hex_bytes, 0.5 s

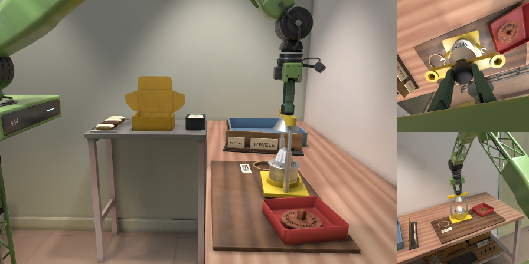R 264 162 921, 1 100 0, -13 0 -99, 37. Base. Camera 1237, 0 24 97, 100 0 0

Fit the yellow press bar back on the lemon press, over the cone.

80080097C7F97E2801BDC800800800
